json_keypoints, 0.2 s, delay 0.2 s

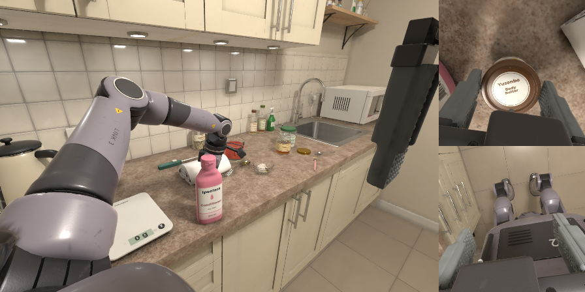R 274 51 1272, 0 0 -100, 0 -100 0, 94. L 424 567 968, -12 13 -98, 71 70 0, 71. Camera 113 74 1333, 55 75 -37, 81 -59 0
{"right": {"points": [273.9, 50.9, 1392.1, 274.0, 108.3, 1272.2, 274.0, -5.7, 1271.9]}, "left": {"points": [438.5, 550.9, 1085.9, 456.0, 598.6, 968.1, 391.2, 534.9, 967.7]}}

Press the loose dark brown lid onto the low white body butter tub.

{"right": {"points": [274.2, 51.7, 1392.3, 274.3, 109.0, 1272.4, 274.3, -5.0, 1272.2]}, "left": {"points": [438.1, 551.4, 1092.1, 451.7, 595.9, 974.3, 394.1, 539.0, 974.0]}}
